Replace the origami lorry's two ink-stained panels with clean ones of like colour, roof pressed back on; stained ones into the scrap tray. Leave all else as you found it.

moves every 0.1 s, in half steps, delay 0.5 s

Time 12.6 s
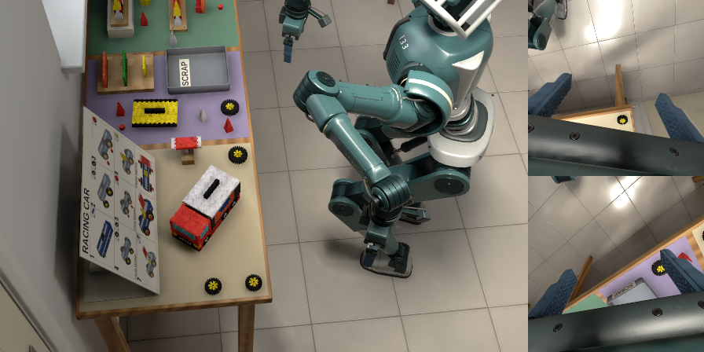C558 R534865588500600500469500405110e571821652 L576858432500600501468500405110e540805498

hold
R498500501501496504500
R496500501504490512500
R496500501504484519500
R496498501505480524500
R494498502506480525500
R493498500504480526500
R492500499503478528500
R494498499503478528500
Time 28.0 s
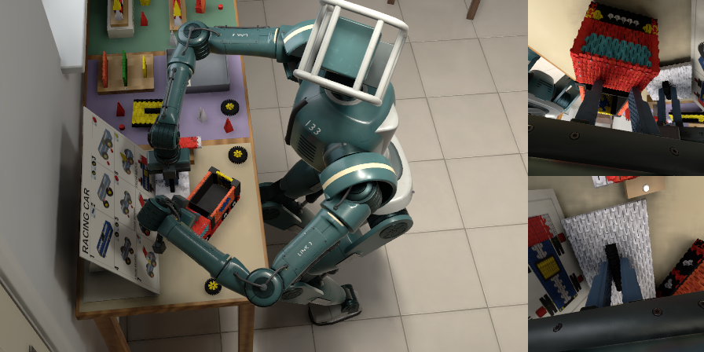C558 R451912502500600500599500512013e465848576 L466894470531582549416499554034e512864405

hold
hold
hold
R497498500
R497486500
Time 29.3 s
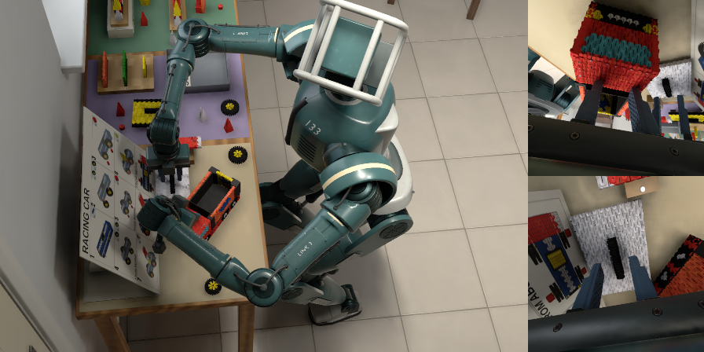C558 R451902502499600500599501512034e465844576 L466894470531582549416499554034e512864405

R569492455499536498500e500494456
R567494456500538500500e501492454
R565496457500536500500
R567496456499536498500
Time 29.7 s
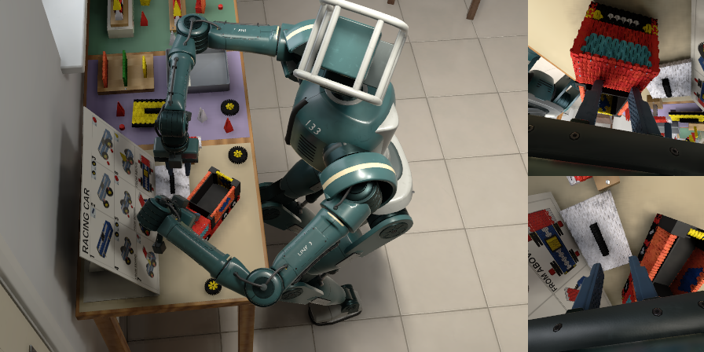C558 R459891497499600500600501496034e465839573 L466894470531582549416499554034e512864405

R564494458499534498500
R551496468500528500500
R534498478500520500500
R516500488
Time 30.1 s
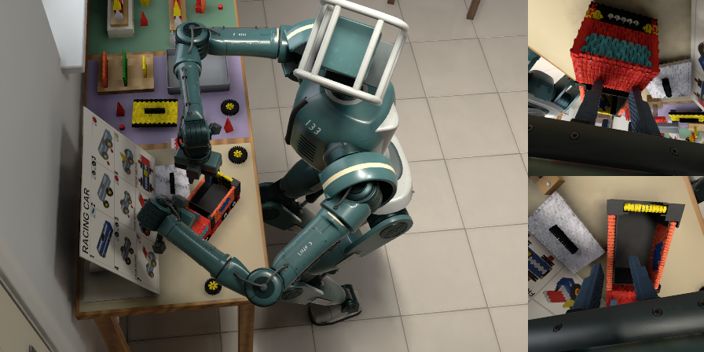C558 R474890488499600500596501471034e465837564 L466894470530582549416499554034e513864405

hold
R500502500
hold
R500504500
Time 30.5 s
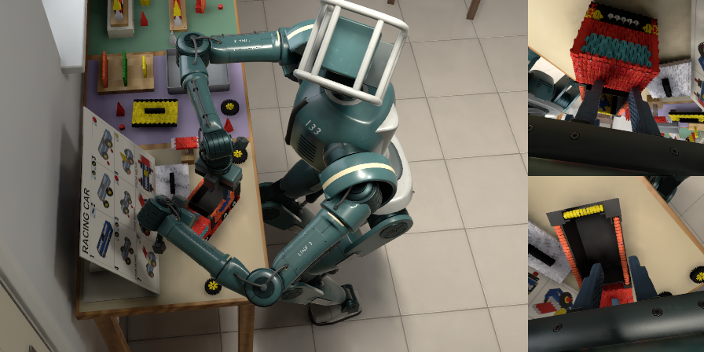C558 R486889480499600500587501450034e466835554 L466894470531582549416499554034e512864405

R499516498
R497532500502502499500
R497546500
R499554498500500500473
R500546500
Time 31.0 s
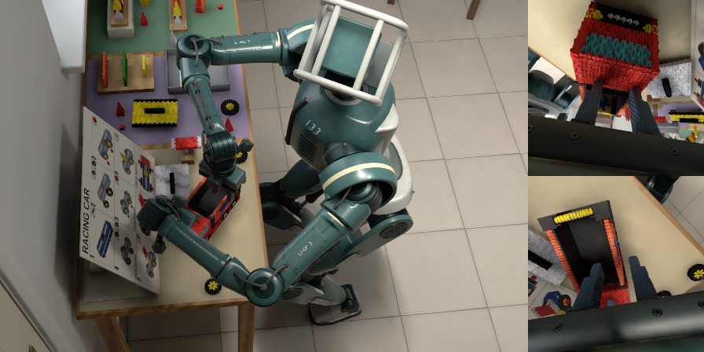C558 R487889479500600500585500448034e466835552 L466894470531582549416499554034e512864405

R500534500
R498516501
hold
hold
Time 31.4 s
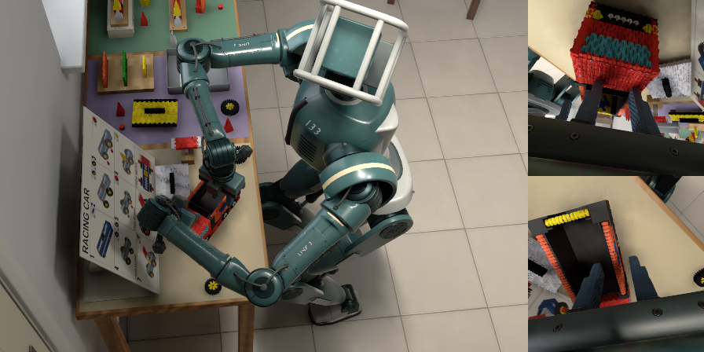C558 R487897479500600501585500447032e466840552 L466894470531582549416499554034e512864405

hold
hold
R499492498499500498497e498490501
R499480498
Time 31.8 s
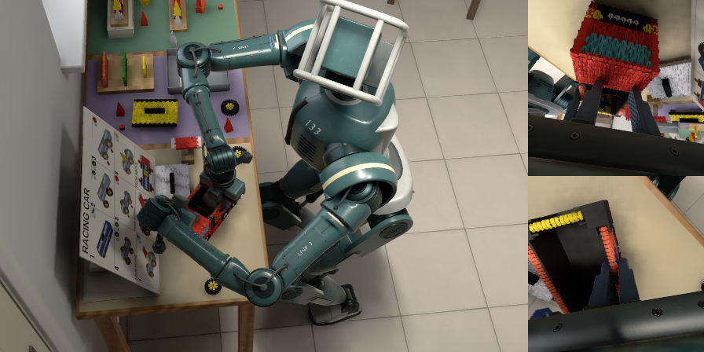C558 R487902479500600500585500448008e466843552 L466894470531582549416499554034e512864405

R499464498
R499450498
R499432498
R500424497
R499422498
R499426506
R494450532500496500500
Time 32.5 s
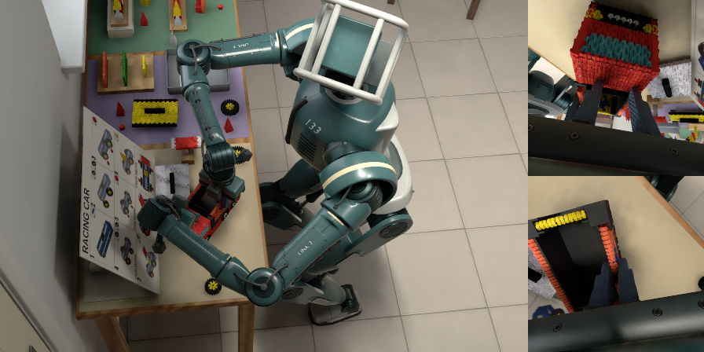C558 R487898479500600500585500448008e466840552 L466894470531582549416499554034e513863405

R488472561500492500500e495484561
R482492587502488499500e494494586
R481502603502484499500
R480508609500482500500
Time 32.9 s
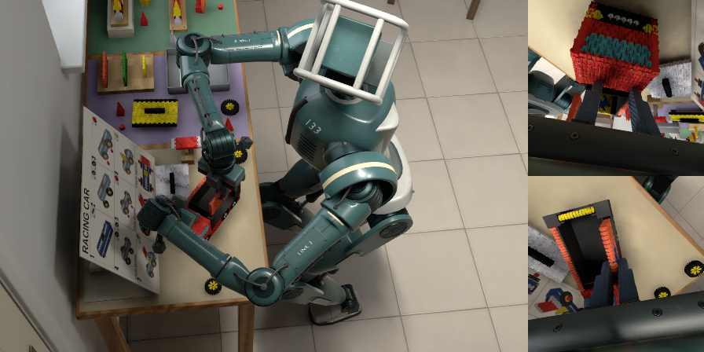C558 R487883479500600500585500448008e466833552 L466894470531582549416499554034e513863405

R480510611500484500500
R480508609502484499500
R478508610502484499500
R480508609503484500500
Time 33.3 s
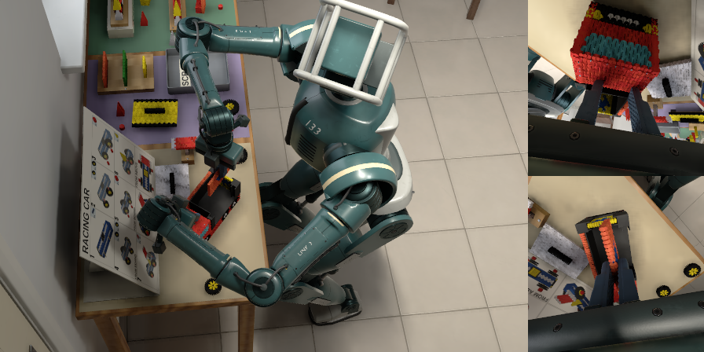C558 R485876491500600500588500452008e466829563 L466894470531582549416499554034e512864405

R480508609501484502500
R480508609500484500500e564512612
R480508611502484499500
R478506610502484499500
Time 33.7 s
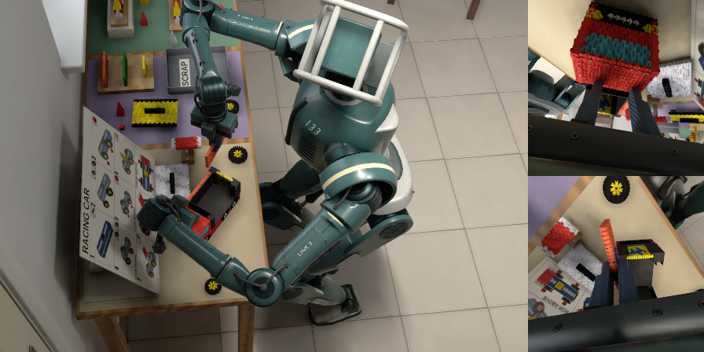C558 R481877514500600499593500463008e468833588 L466894470531582549416499554034e512864405

R480508609502484499500
R478508610500484500500
R480508609501484502500
R480506609503484500500
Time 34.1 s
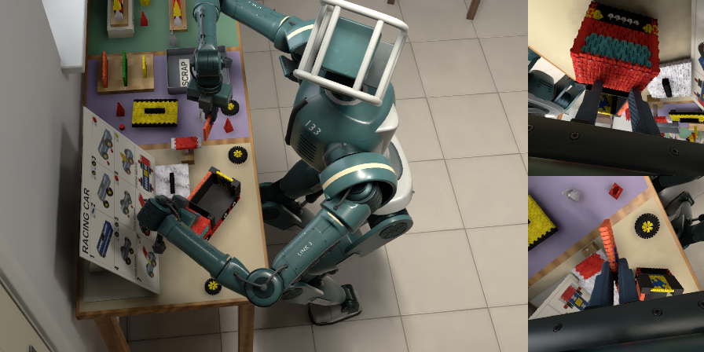C558 R477879537500600499597500475008e478837612 L466894470531582549416499554034e512864405

R480506611503482500500
R480510609500482500500
R479516607500484500500
R481524606502484499500
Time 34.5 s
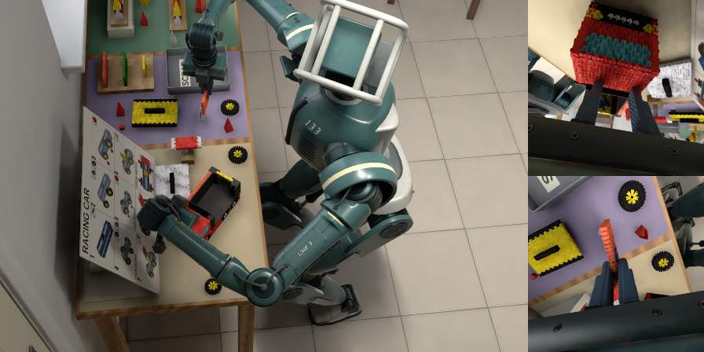C558 R473880560500600499599500486008e497840630 L466894470531582549416499554034e513864405

R483530596503486500500
R486528572501488502500
R490520547
R494510522500496500500
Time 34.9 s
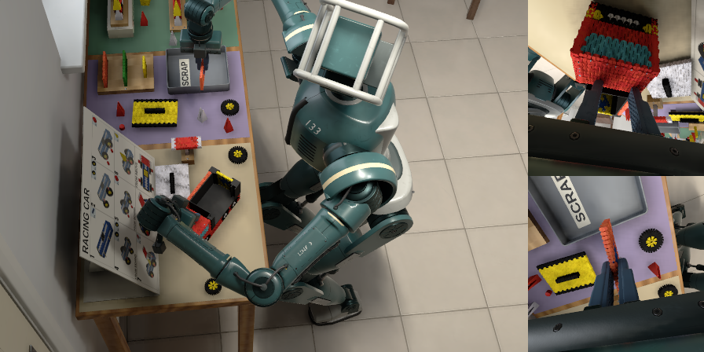C558 R469882583500600500600500498008e516841640 L466894470531582549416499554034e513864405

R498504507
hold
hold
R497512500
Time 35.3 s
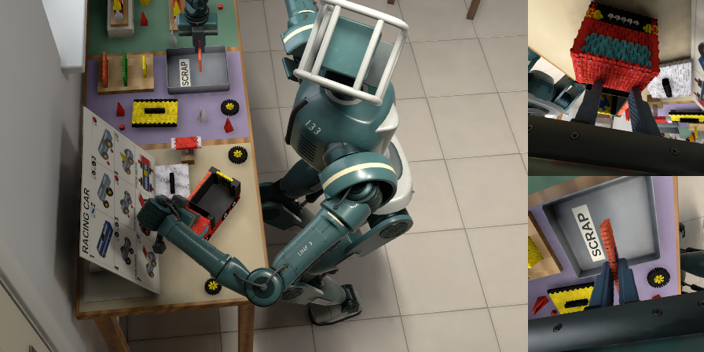C558 R465888604500600500600500509008e529841644 L466894470531582549416499554034e513864405

R493526500
R490546503502498499500
R487560502
R491566501500498500500
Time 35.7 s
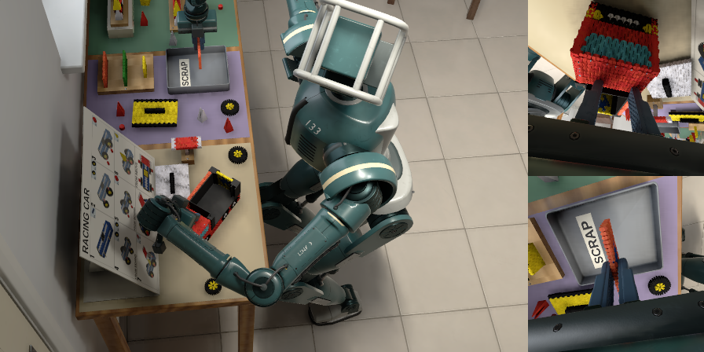C558 R464888606500600500599500510008e529840644 L466894470531582549416499554034e513864405

R496562501
R500546500
R500532500
R500520500
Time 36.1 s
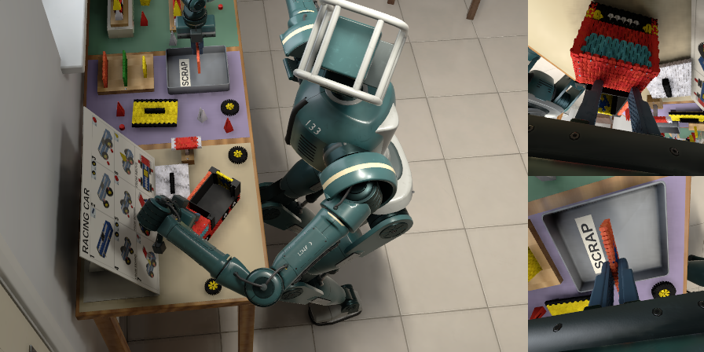C558 R463895606501600500599499511008e528841644 L466894470531582549416499554034e513864405

R500516500500500500514
R499510498
hold
hold
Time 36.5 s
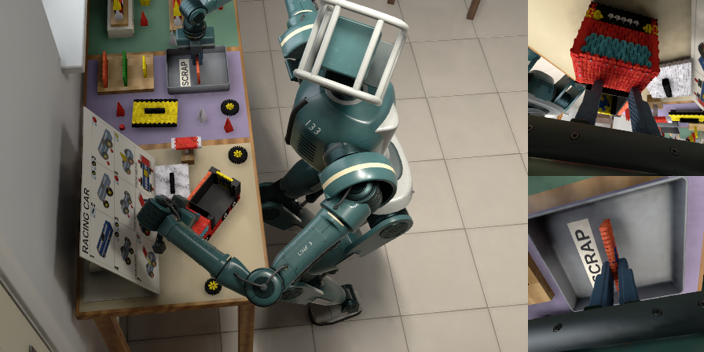C558 R462907606500600500599500511008e527841644 L466894470531582549416499554034e513864405

hold
hold
hold
hold
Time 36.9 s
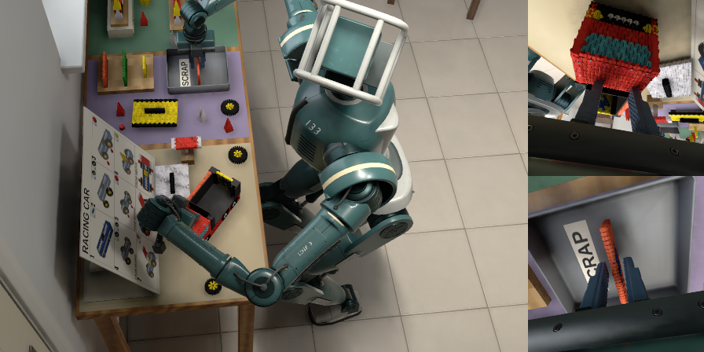C558 R462910606500600500599500511022e526841643 L466894470531582549416499554034e513864405

hold
R498486501
R498470501500500500524
R497444500e504504502
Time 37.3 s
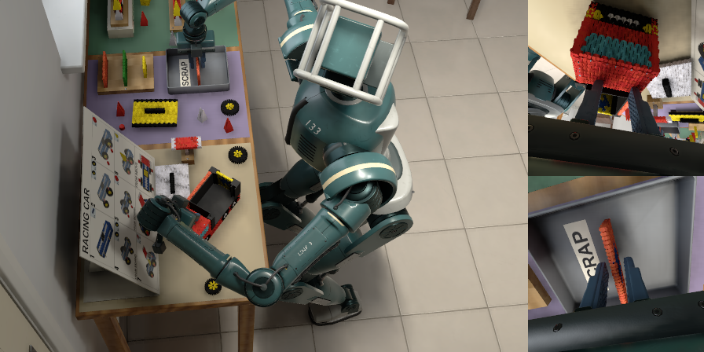C558 R462910606500600500599500511022e526841643 L466894470531582549416499554034e513864405

R490428497
R462432495501500504500
R430450492499500508500
R407474491498500511500
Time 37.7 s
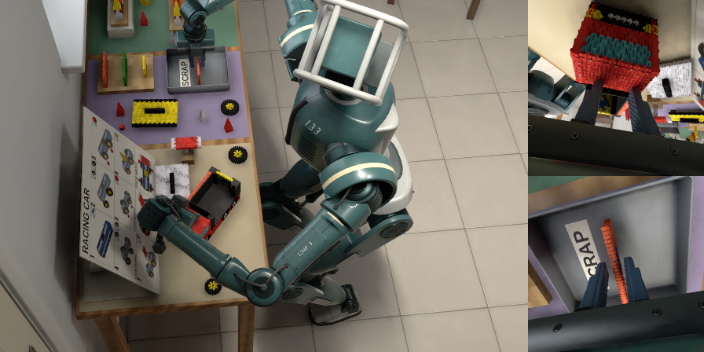C558 R462908606500600500599500511022e527841643 L466894470531582549416499554034e513864405

R397490491499500513500e429502477
R394500491499500513500e431498473 Le502498499
R395502492499500513500
R395502492499500513500
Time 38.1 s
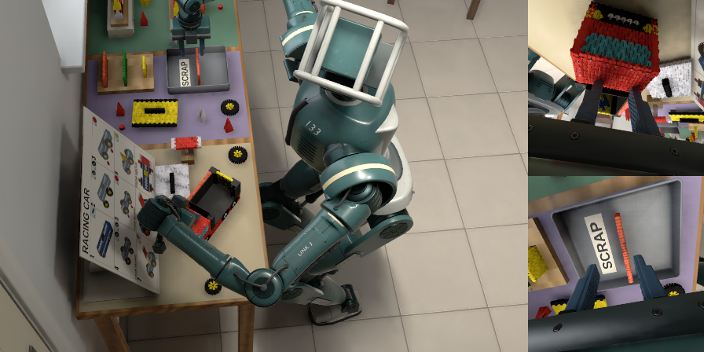C558 R455893606497600500599503511046e522842642 L466894470531582549416499554034e512864405

R396504489499500516500
R397504491499500516500
R405504492499500513500
R428504493500502510500
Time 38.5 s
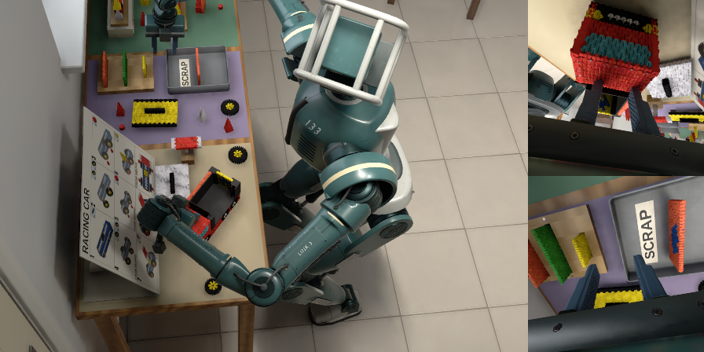C558 R433892604488599499599512511046e507842637 L466894470531582549416499554034e512863405

R452504495500502507500
R476502500501500504500
R491502501
hold
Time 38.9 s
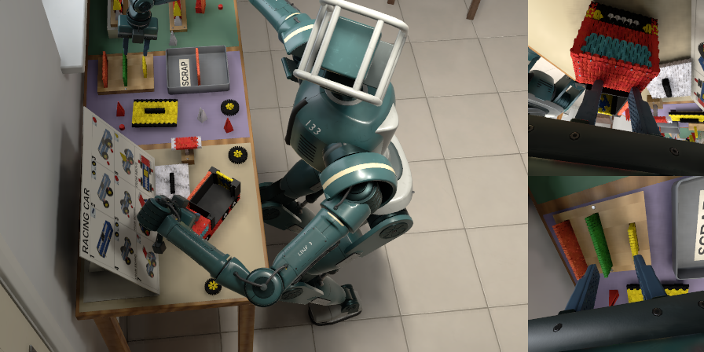C558 R415892602480598497597520511046e497843631 L466894470531582549416499554034e512863405

hold
hold
hold
R484506499
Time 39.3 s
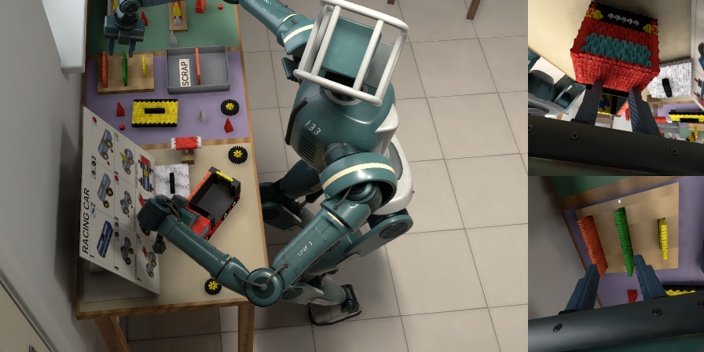C558 R406892601476597497597524511046e491844626 L466894470531582549416499554034e512863405

R470514500
R457524499500500497500
R454534499
R460546497501500494500
R474552499501500494494e469508464
R482546499501500494500e474508467
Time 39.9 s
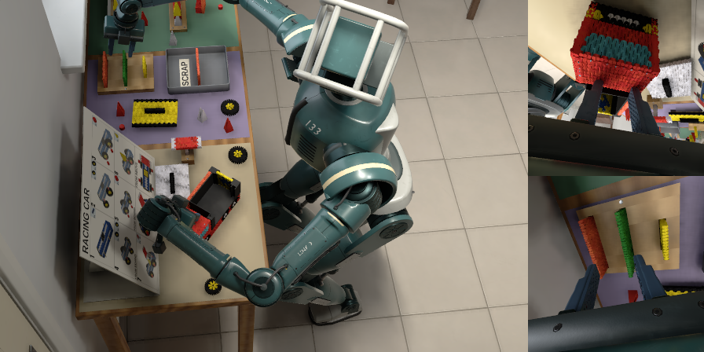C558 R405893601476597498596524511046e490844625 L466894470530582549416499554034e512863405

R484532499502500493461
R489528498501500492500
R492524499501500492500
R494514499501500494500
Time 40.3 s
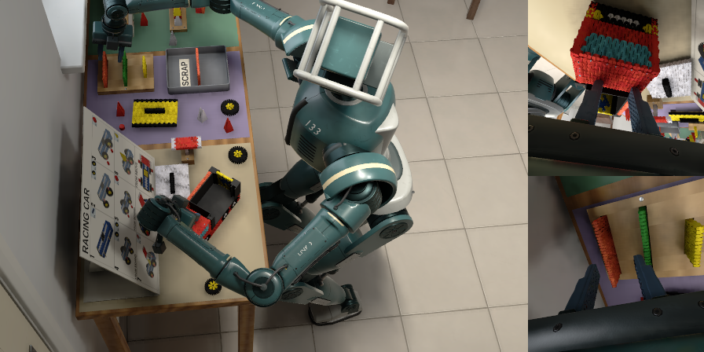C558 R396900601479598498597522511046e482847617 L466894470531582549416499554034e512863405

hold
hold
hold
hold
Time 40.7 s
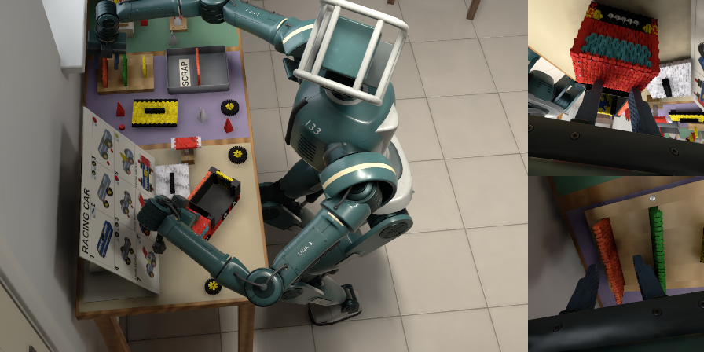C558 R393907600484599498598516511040e477849609 L466894470531582549416499554034e512863405

hold
R500490500500500500497
R503478500
R506470501
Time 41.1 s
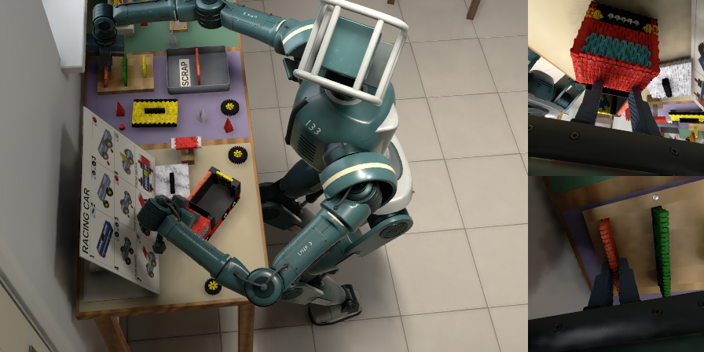C558 R393909600486599499598514511008e475849606 L466894470531582549416499554034e512863405

R510468500
R524464502500500503500
R540458503499500506500
R543434501499502506500
R544430495500502497500
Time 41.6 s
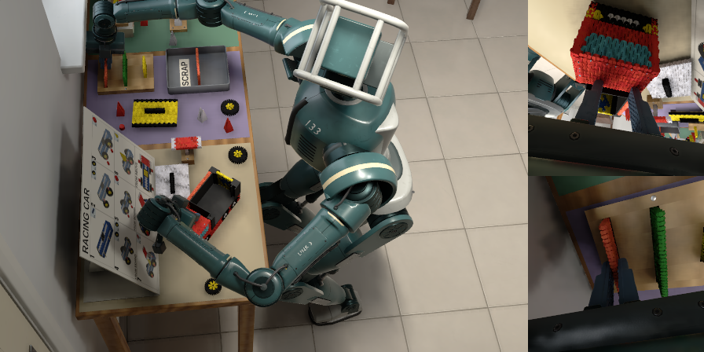C558 R393906600486599499598514511008e475848607 L466894470531582549416499554034e512863405

R556434479500506493500
R577448466501510494500
R591466458499512496500e550484545
R595480453499512496500e548492542
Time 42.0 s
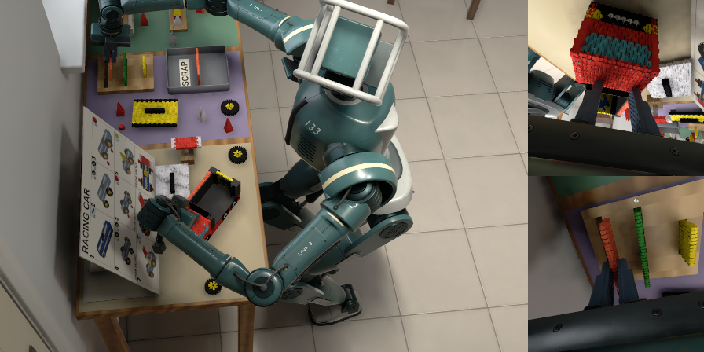C558 R399898601484599498598516511008e481846615 L466894470531582549416499554034e512863405

R593494444499514496500e537500530
R586500435499514496500e522500516
R577502422499514496500
R565502413499514496500
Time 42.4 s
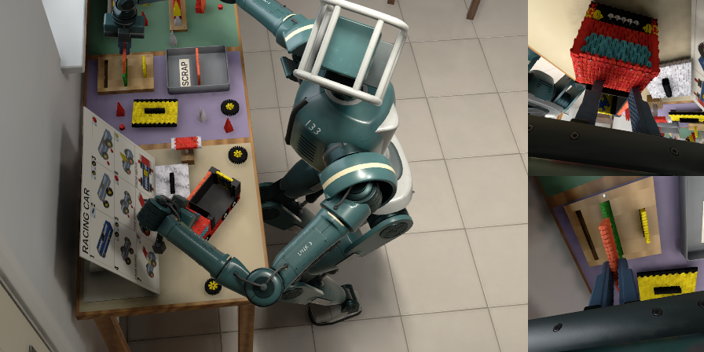C558 R413885596487599500599513506008e488842623 L466894470531582549416499554034e512863405

R558504403498514494500
R551504401498514494500
R549502400499514496500
R549502400499514496500e455494459
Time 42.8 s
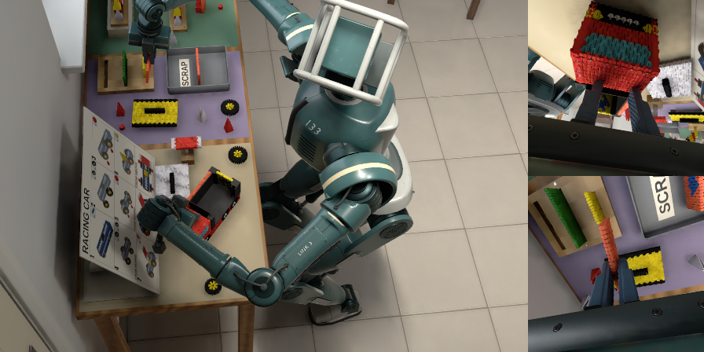C558 R432883585488599501599512496008e496840630 L466894470531582549416499554034e512863405

R547500401499514496500e452490451
R547500401498514497500e450490442
R547500401498512497500
R549502400498512497500
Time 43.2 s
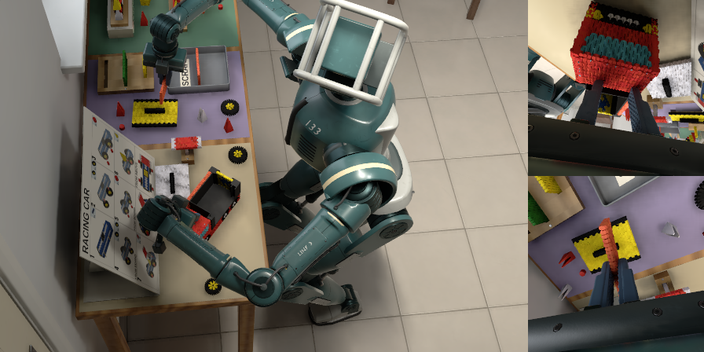C558 R446883562491600502598509485008e490840625 L466894470531582549416499554034e512863405

R549502400499514496500
R547502401499514496500
R547500401498514497500
R549500400498514497500e467488403
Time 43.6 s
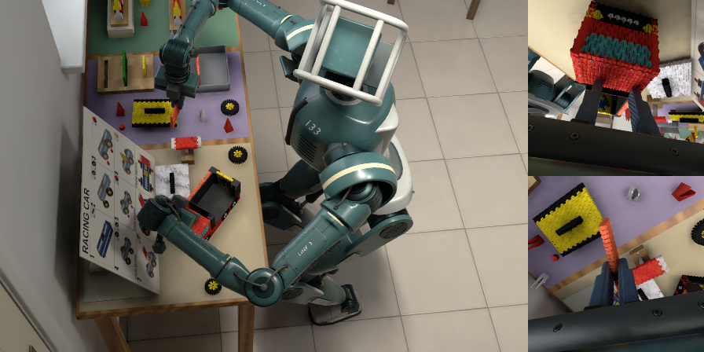C558 R455883544493600502597507476008e482839616 L466894470531582549416499554034e512863405

R545500403498514497500
R545500403498514497500
R549502400498514497500
R547502401498512497500
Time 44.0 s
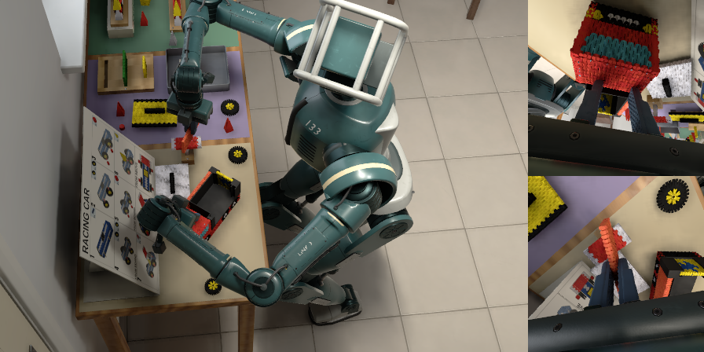C558 R465883523496600502594504467008e472838600 L466894470531582549416499554034e512863405

R545504403498512497500
R543506409499512498500
R534506431499510498500e510492429
R521504455499506498500
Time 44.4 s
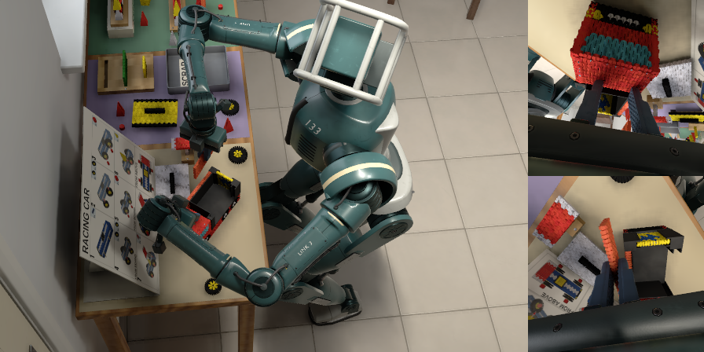C558 R475883503498600501590502457008e465837579 L466894470531582549416499554034e512863405

R509502479
hold
hold
hold
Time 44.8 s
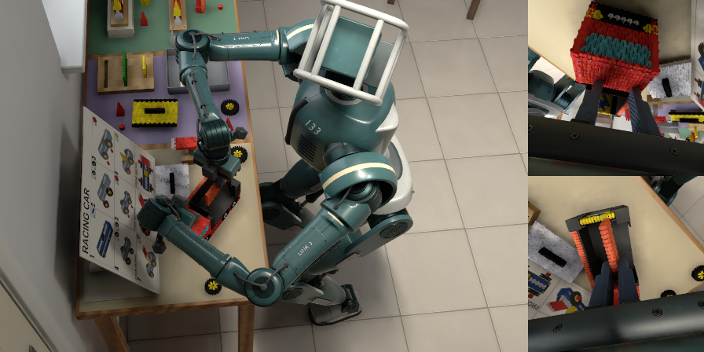C558 R485884483500600501586501450008e465837557 L466894470531582549416499554034e512863405

hold
hold
R497502500
hold
